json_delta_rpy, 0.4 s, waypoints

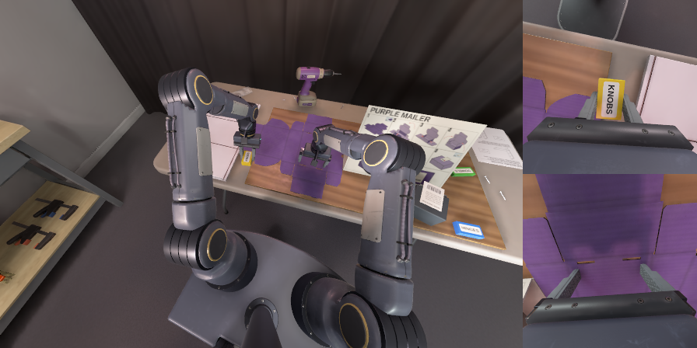R 614 2 28, 13 2 -99, -12 99 0, 110. L 484 286 78, -25 -6 -97, -23 97 0, 42. Base. Camera 37 28 761, 48 20 -85, 39 -92 0

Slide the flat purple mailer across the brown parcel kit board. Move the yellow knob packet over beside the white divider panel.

{"right": {"position": {"x": -59.8, "y": -7.1, "z": -4.9}, "rotation": {"roll": -0.7, "pitch": 3.9, "yaw": 0.0}}, "left": {"position": {"x": -16.3, "y": 111.6, "z": -0.9}, "rotation": {"roll": 0.0, "pitch": 0.2, "yaw": 8.6}, "grip": 0.36}, "base": {"forward": -0.1, "left": 0.0, "turn_left": 0.0}}
